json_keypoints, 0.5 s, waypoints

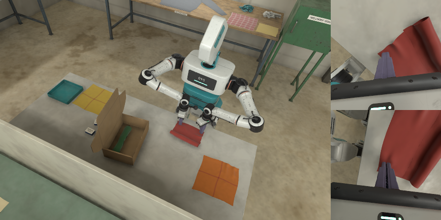R 291 -38 17, 0 0 -100, 97 24 0, 2. L 277 132 13, 1 0 -100, 89 -46 1, 0. Base. Camera 1275 281 1327, -59 -28 -75, -49 87 7
{"right": {"points": [290.8, -38.0, 137.0, 280.6, -40.3, 16.9, 301.9, -35.1, 17.0]}, "left": {"points": [276.1, 132.2, 133.3, 285.9, 127.6, 13.4, 268.1, 136.8, 13.3]}, "base": [0.0, 0.0, 0.000]}

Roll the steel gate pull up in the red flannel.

{"right": {"points": [285.2, -38.2, 140.8, 274.2, -40.8, 20.8, 296.5, -35.4, 20.9]}, "left": {"points": [268.8, 134.4, 131.3, 279.9, 129.1, 11.3, 258.5, 140.1, 11.3]}}
